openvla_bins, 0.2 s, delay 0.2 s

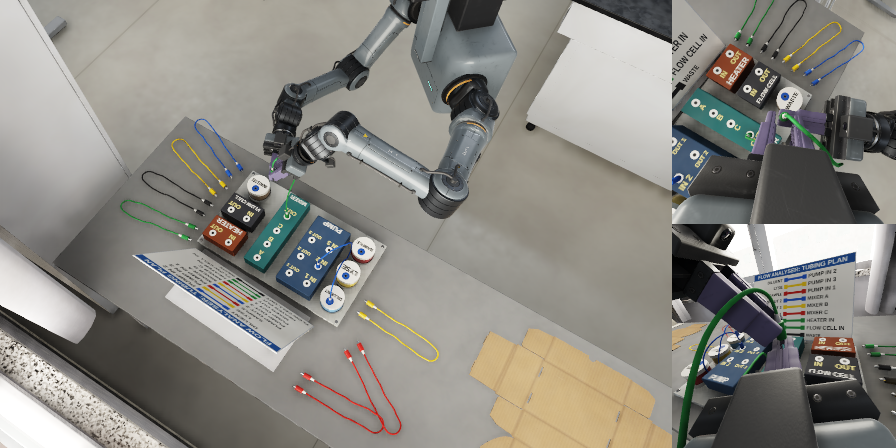R -176 -140 1521, -16 89 -42, -99 -16 3, 4. L -162 -149 1485, -60 25 76, 16 -89 42, 24. Base. Camera 2249, 4 -42 -91

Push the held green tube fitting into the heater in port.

128 128 128 128 128 128 0 128 128 128 128 128 126 0 128 128 128
